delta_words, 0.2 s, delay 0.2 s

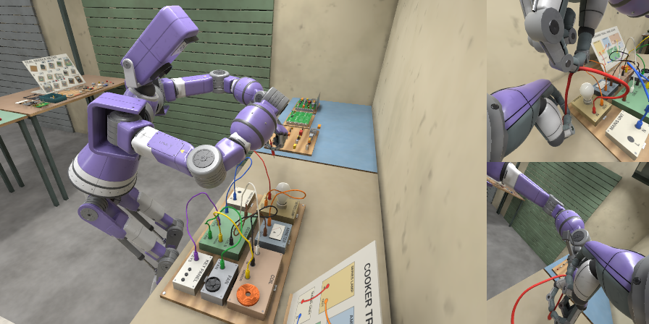R 85 411 981, 3 94 35, -2 -35 94, 0, tips 17 41 107, 19 54 108, 6 44 64, -10 43 56. L 117 520 976, -21 92 -33, -73 8 68, 0, tips 18 -37 105, 20 -52 107, 7 -44 68, -10 -40 60. Base. Camera 694, 0 50 86, 100 -1 0

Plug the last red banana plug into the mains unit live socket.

R right 0t501506496i501495497m500500500r499500499 L open 1t501496498i501504498m500500496r500498496
